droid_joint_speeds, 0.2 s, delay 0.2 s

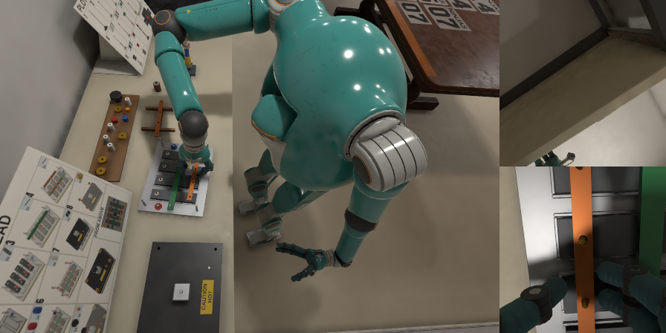R joints 82 34 -85 111 -112 79 -62, 353 -13 799, 6 2 -100, 94 -35 5, 23, tips 0 -21 146, 12 19 147, -12 19 147. L joints -11 5 36 24 -42 104 -107, 102 323 610, 97 -19 14, 7 81 58, 126, tips 0 75 145, 12 -74 147, -12 -74 147. Torso joints 470. Base. Camera 381 390 1544, -24 -44 -86, -95 29 12

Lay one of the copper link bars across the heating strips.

[0.11, 0.20, 0.12, 0.17, 0.19, 0.08, -0.07, 0.82, 0.000, 0.000, 0.000, 0.000, 0.000, 0.000, 0.000, 0.000, 0.000, -0.01, -0.01, 0.00, 0.01, 0.00, -0.01, 0.00, 0.00, 0.000, 0.000, 0.000, 0.000, 0.000, 0.000, 0.000, 0.000, 0.000, 0.000, 0.000, 0.000, 0.00]
